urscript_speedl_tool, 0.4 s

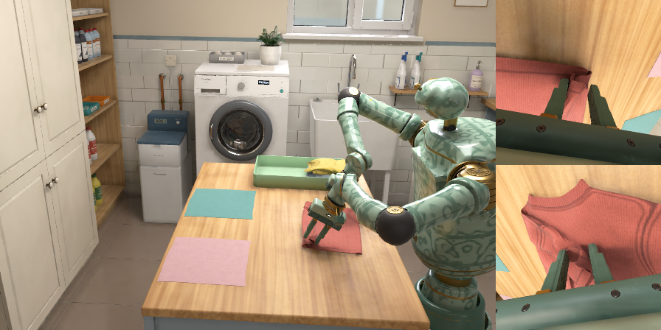R 309 751 1518, -41 91 7, 90 42 -14, 30. L 217 747 1299, -42 90 8, -89 -43 15, 30. Base. Camera 778, 0 36 93, 100 -1 0

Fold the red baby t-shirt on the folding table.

speedl(in_tool([0.000, 0.013, -0.053, -0.05, 0.00, 0.00]), a=5) # right
rq_move(185) # right
speedl(in_tool([0.001, -0.013, -0.055, 0.05, -0.01, 0.00]), a=5) # left
rq_move(185) # left
set_base([0.000, 0.000, 0.000])
